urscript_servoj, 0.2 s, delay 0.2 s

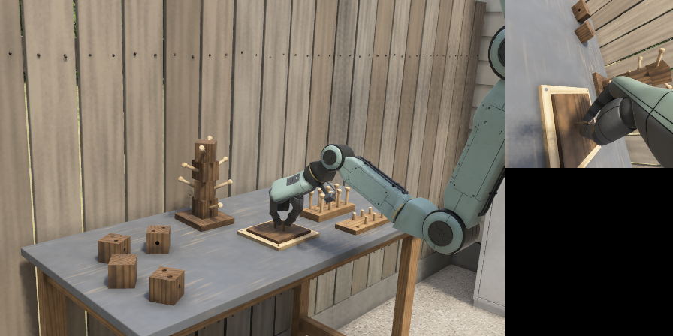R joints -9 9 104 10 -69 -48, 650 121 52, 34 -24 -91, 64 76 4, 0, tips 20 44 149, 22 69 150, 8 54 78, -14 51 69. Torso joints 691. Camera -493 1048 569, 79 -56 -24, -57 -82 4
servoj([-0.1633, 0.1620, 1.8225, 0.1704, -1.2047, -0.8398])
rq_move(255)
set_thumb([0.020, 0.044, 0.149])
set_index([0.022, 0.069, 0.150])
set_middle([0.008, 0.054, 0.078])
set_ring([-0.014, 0.051, 0.069])
set_torso([0.691])

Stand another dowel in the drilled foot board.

servoj([-0.1634, 0.1569, 1.8071, 0.1717, -1.1839, -0.8436])
set_thumb([0.021, 0.050, 0.147])
set_index([0.023, 0.063, 0.148])
set_ring([-0.014, 0.051, 0.070])
